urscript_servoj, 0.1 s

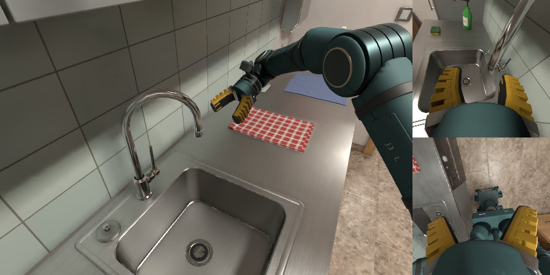R joints -41 27 1 72 -15 94 43, 461 58 1370, 0 0 -100, 0 -100 0, 87. L joints 35 36 -13 68 -59 102 -52, 317 680 1176, -85 26 -45, 29 96 1, 62. Torso joints 177. Camera -179 431 1509, 67 43 -61, 52 -85 -2
servoj([-0.7140, 0.4742, 0.0228, 1.2647, -0.2681, 1.6395, 0.7490]) # right
rq_move(1) # right
servoj([0.6115, 0.6219, -0.2319, 1.1790, -1.0320, 1.7739, -0.8992]) # left
rq_move(75) # left
set_torso([0.177])

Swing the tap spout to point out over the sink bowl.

servoj([-0.7147, 0.4729, 0.0229, 1.2661, -0.2681, 1.6400, 0.7498]) # right
servoj([0.6686, 0.6723, -0.2671, 1.1574, -1.0891, 1.7081, -0.9357]) # left
rq_move(79) # left
